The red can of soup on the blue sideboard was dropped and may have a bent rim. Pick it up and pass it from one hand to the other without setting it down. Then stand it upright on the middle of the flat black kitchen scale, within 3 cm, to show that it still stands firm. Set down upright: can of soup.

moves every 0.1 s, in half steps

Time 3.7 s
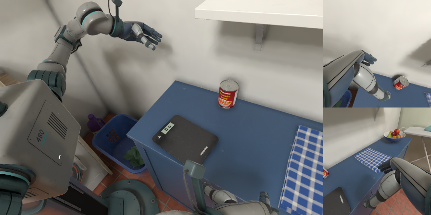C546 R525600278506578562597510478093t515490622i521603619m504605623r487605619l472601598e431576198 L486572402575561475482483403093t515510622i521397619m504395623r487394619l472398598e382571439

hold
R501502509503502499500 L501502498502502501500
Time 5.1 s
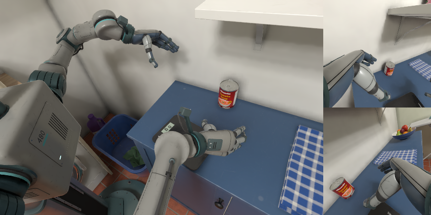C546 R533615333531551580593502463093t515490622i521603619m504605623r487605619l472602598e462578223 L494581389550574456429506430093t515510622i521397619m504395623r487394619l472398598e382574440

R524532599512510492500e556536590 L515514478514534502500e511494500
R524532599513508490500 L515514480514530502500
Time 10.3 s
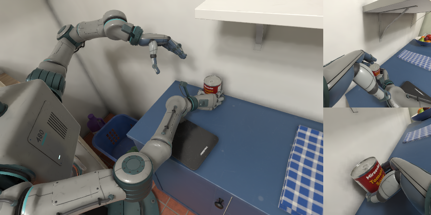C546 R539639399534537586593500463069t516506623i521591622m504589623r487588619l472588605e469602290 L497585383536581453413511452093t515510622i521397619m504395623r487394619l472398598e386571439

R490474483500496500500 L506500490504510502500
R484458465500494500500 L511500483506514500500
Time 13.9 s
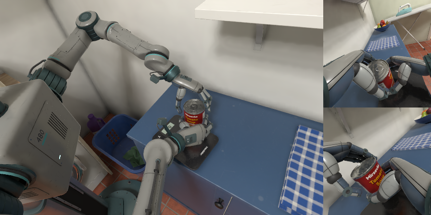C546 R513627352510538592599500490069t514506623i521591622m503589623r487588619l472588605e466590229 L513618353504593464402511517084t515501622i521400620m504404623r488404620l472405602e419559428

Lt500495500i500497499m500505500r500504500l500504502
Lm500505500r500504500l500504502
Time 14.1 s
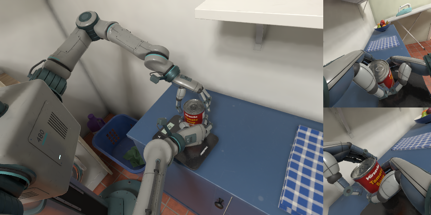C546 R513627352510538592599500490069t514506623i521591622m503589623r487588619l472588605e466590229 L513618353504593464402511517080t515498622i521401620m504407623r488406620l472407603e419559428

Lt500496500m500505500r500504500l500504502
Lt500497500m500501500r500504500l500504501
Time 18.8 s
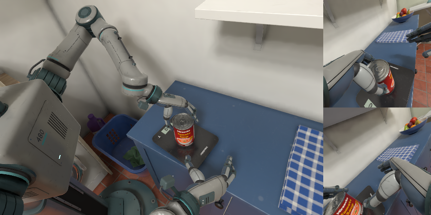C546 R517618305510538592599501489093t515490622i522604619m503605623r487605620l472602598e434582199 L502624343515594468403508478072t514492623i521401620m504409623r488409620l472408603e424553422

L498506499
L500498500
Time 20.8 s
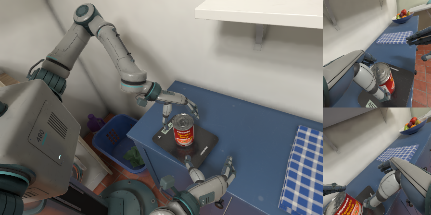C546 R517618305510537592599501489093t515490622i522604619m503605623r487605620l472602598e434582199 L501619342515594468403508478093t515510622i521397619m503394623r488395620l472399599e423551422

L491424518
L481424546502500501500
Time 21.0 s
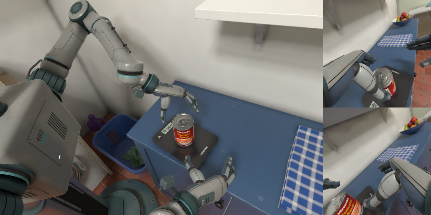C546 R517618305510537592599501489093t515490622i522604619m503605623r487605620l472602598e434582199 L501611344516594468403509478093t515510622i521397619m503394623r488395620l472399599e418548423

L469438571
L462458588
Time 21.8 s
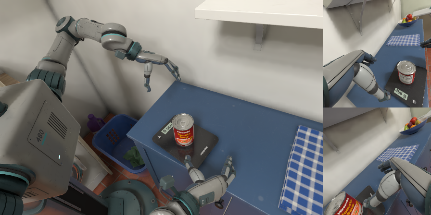C546 R517618305510537592599500489093t515490622i522604619m503605623r487605620l472602598e434582199 L489597370516594469403509478093t515510622i521397619m504394623r488395620l472399599e390563438

hold
L500500500
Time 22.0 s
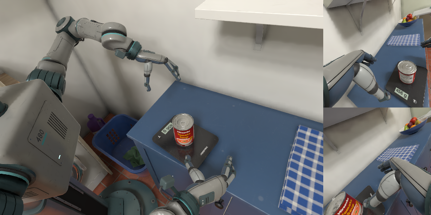C546 R517618305510537592599501489093t515490622i522604619m503605623r487605620l472602598e434582199 L489597371515594469403509478093t515510622i521397619m503394623r488395620l472399599e390563438

hold
hold
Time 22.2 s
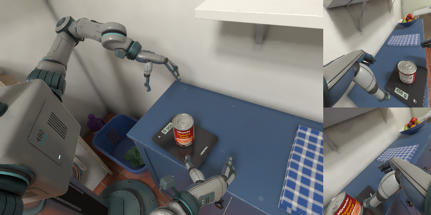C546 R517618305510537592599501489093t515490622i522604619m503605623r487605620l472602598e434582199 L489597371515594469403509478093t515510622i521397619m503394623r488395620l472399599e390563438

hold
hold
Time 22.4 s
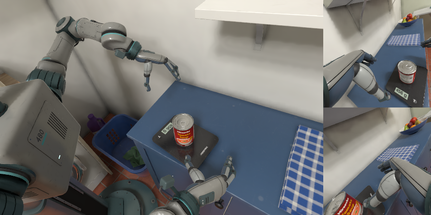C546 R517618305510538592599500489093t515490622i522604619m503605623r487605620l472602598e435582199 L489597371515594469403509478093t515510622i521397619m503394623r488395620l472399599e390563438

hold
hold
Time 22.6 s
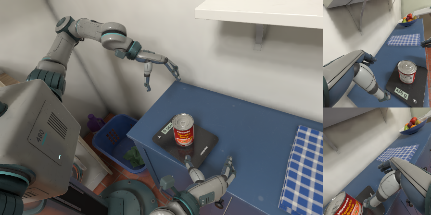C546 R517618305510537592599501489093t515490622i522604619m503605623r487605620l472602598e435582199 L489597371515594469403509478093t515510622i521397619m504394623r488395620l472399599e390563438

hold
hold
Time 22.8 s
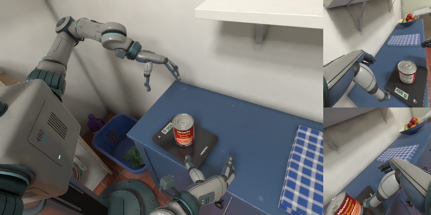C546 R517618305510537592599501489093t515490622i522604619m503605623r487605620l472602598e435582199 L489597371515594469403509478093t515510622i521397619m503394623r488395620l472399599e390563438

done
